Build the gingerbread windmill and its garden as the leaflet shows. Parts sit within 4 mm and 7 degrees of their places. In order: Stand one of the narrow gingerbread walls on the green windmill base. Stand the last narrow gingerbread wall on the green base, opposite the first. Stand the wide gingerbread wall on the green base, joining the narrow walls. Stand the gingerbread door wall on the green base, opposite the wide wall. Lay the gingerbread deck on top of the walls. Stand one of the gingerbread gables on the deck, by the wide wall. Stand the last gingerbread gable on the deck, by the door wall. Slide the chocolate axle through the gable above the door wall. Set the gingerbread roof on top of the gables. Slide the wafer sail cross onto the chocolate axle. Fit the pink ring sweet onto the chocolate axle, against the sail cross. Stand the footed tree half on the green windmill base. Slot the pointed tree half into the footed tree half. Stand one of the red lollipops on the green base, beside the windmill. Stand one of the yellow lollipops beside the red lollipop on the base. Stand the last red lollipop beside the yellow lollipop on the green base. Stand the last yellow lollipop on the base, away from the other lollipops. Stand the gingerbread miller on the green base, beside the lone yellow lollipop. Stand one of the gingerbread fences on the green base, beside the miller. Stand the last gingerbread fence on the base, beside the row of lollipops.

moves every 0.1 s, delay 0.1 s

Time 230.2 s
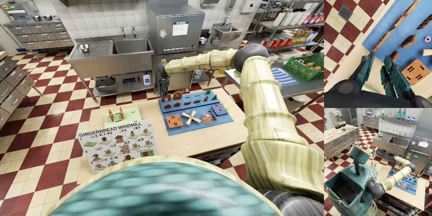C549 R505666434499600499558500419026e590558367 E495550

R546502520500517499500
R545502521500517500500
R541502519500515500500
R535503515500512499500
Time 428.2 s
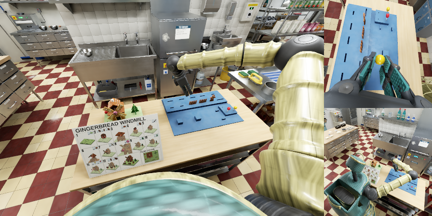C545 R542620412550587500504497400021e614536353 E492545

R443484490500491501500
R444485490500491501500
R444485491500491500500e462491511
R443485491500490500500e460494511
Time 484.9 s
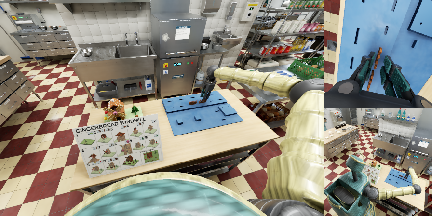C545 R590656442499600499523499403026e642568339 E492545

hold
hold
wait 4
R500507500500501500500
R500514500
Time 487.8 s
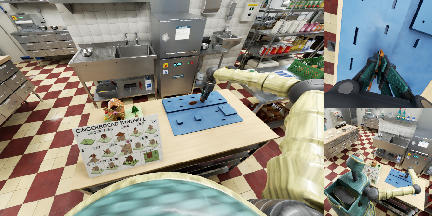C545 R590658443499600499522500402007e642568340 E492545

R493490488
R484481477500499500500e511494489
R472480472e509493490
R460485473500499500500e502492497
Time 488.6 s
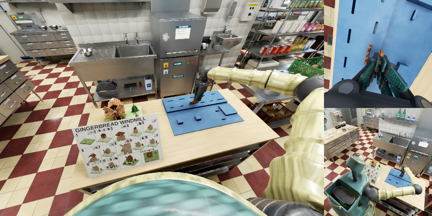C545 R568649427500600500524500403007e643563338 E492545

R449497482500499500500
R448498483500498500500
R448497483
R448496482
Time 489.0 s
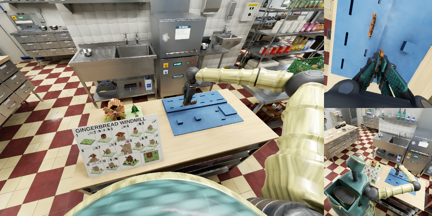C545 R546648419500600500525500403007e635561345 E492545

R449496482500499501500
R449497482e473499518
R450496482500499500500e471498518
R450495482e469497518
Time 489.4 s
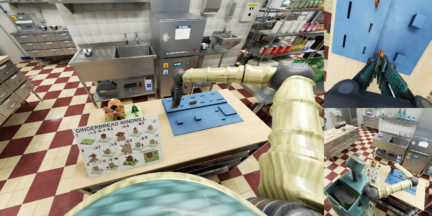C544 R523647411500600500526500404007e624559353 E492545

R449494482500499501500
R450495481499498501500
R450495480
R450494480500499500500
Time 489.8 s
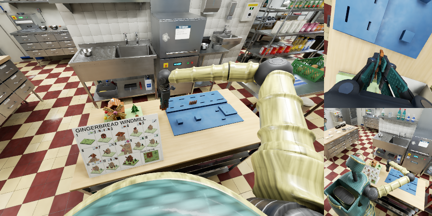C544 R501645403500600499528499404007e609557361 E492545

R451494479e463497514
R451495478500499500500e463499513
R452497477
R452499477500499501500
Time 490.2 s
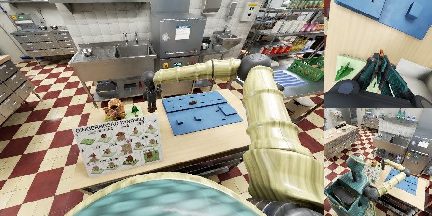C544 R480642394501600499530499404007e592555367 E492545

R452502476
R453505475
R456512475e457510508
R459520476
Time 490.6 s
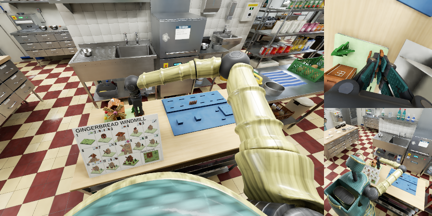C544 R459644383501600499530499405007e573555372 E492545

R467526480
R477528485
R486523490
R492517494500499500500
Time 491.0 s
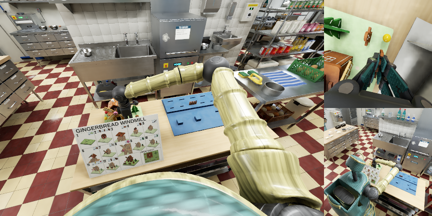C544 R444654374501600499530499405007e558562374 E492545

R496509498
hold
hold
hold
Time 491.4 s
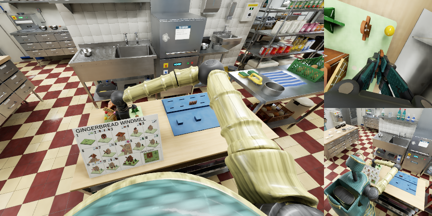C544 R442659373501600499531499405007e555564374 E492545

hold
hold
R501500500
hold
hold
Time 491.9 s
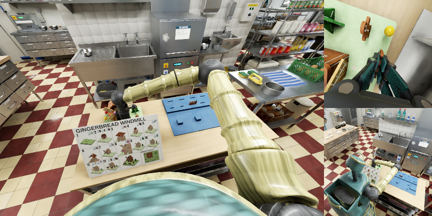C544 R442659373501600499531499405007e555564374 E492545

hold
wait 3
R499503500500501500500
R499506499
R499506499
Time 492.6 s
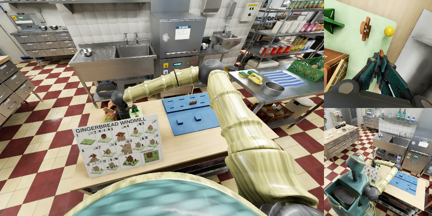C544 R442660373501600499531499405007e555565374 E492545

R499505500
R500507500
R500510500
R500511500
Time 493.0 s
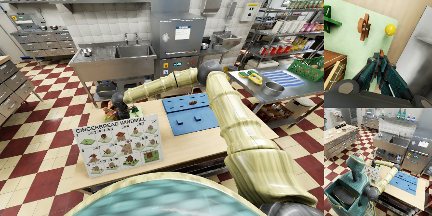C544 R442663373501600499530499405007e554566374 E492545

R500510500
R500506500
hold
hold
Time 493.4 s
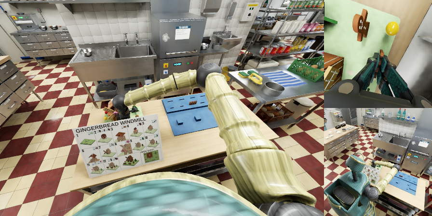C544 R442666373501600499530499405007e554568375 E492545

hold
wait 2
R500502500500500500515
hold
R500502500
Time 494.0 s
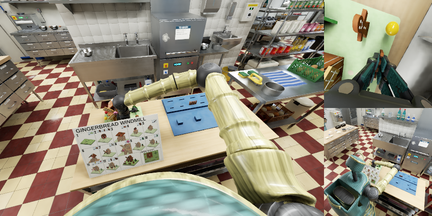C544 R442667373501600499530499405010e554568375 E492545

hold
R500492500
R500480500
R502474501500500500504
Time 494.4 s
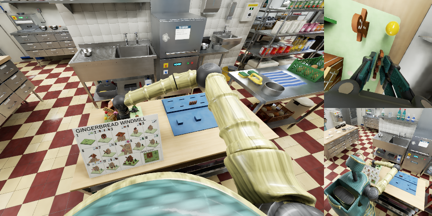C545 R442666373501600499530499405022e554568374 E492545

R507477502e512490499
R519482505
R534485510500501500500
R545487514
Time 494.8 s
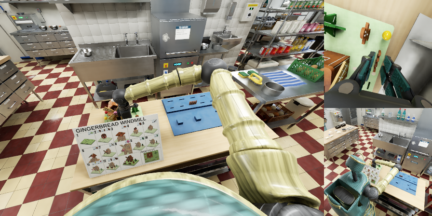C544 R446656374501600499530499405026e560562374 E492545

R549490515500501500500
R550492517e548497491
R550493518499501500500
R550494519
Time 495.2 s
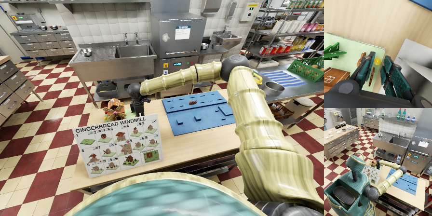C544 R467651381500600500529500404026e581558371 E492545

R549495520500501499500
R549496520500501499500
R549497521500502499500e541501484
R548498523
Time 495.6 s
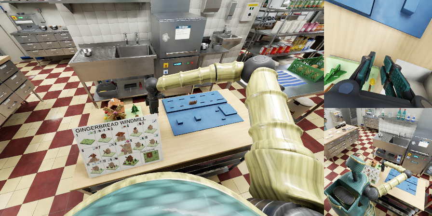C544 R489649390499600499528500404026e601557365 E492545

R548499524
R547499525500501500500
R546500525
R546501526500501499500e526505485
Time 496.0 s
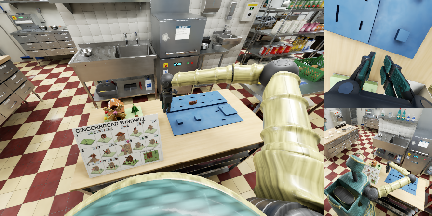C545 R510648400499600499526499403026e617558357 E492545

R545502528500501499500e523506486
R544503530e519506488
R543504530500501499500e517506489
R543505531
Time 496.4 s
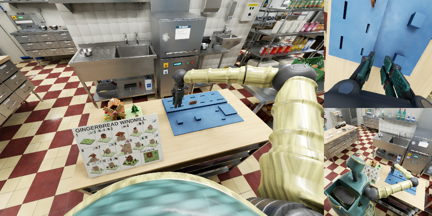C545 R530649413499600499525499403026e627560350 E492545

R542506531501501500500
R541507531
R541508530
R539508527
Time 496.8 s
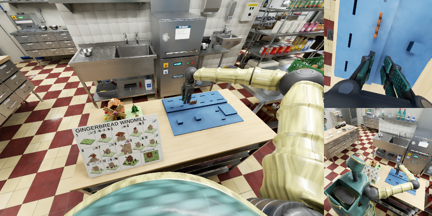C544 R549652426499600499523499403026e633562347 E492545

R534507520
R527505513
R518503507
R510501504
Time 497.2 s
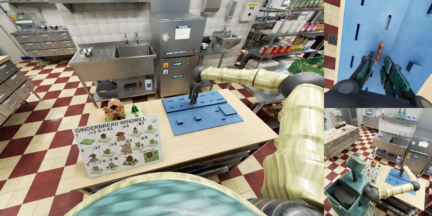C545 R565655436498600499523499403026e635565345 E492545

R503500501
hold
hold
hold
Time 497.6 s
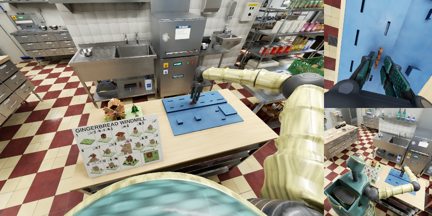C545 R567655437499600499523500403026e636565345 E492545

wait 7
R499507499499501500500
R499514499e498508502
R499518499e498511503
R499516499
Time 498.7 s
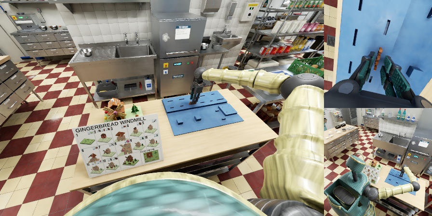C544 R567658437499600499522499403026e636566345 E492545

R499513499
R499510499
R499505500500500499500
hold
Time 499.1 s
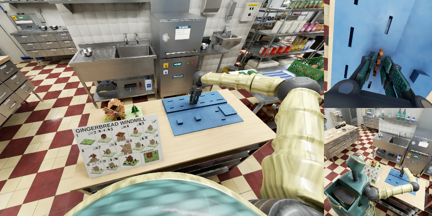C544 R567665437499600499522499403026e635570346 E492545

hold
R500500499500500500474
hold
hold
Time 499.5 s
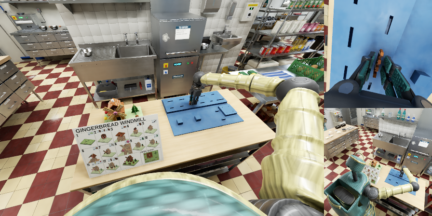C544 R567666437500600498522499403025e635570346 E492545

hold
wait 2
R499498500
R499492500
R499485499
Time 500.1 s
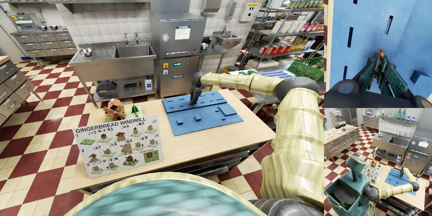C545 R567666437500600498522499403007e635570346 E492545

R499482499
R499483500
R500489501
R500497500
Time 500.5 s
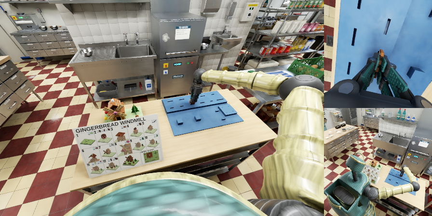C544 R567659437499600499522499403007e635567345 E492545

hold
hold
R486496494
R471492488
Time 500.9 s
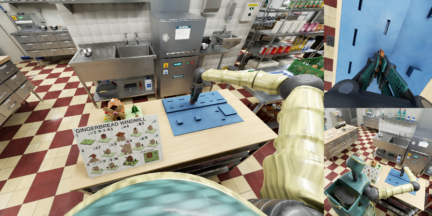C545 R567659437500600498522499403007e635567345 E492545

R460491483
R454491481500499500500e488497509
R453491479
R453491479500499500500
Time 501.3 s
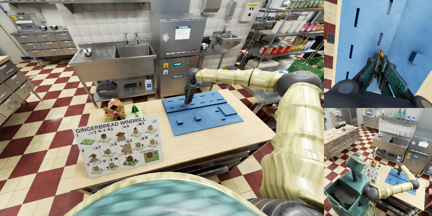C544 R551655430500600499523499403007e632564348 E492545

R453491479
R452492478499499501500
R453493478
R453493478500499500500
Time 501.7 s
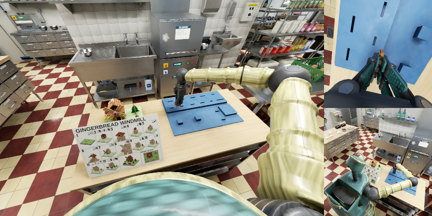C544 R531652420500600499524499403007e624561353 E492545

R453493477e476496513
R453492477500499500500e475498513
R454493477
R454493477499499501500
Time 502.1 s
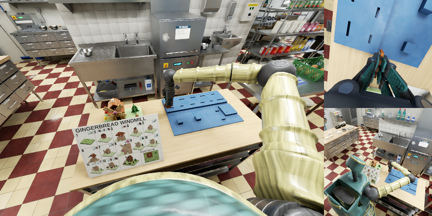C545 R510648410501600499525499403007e613558359 E492545

R453495476
R453495476500499500500
R454495476
R454495476500499500500e467499511
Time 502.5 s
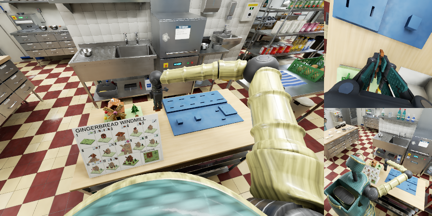C545 R490645400501600498527498404007e599556365 E492545

R454496476
R455497475499499500500
R454496475
R454497474500499501500
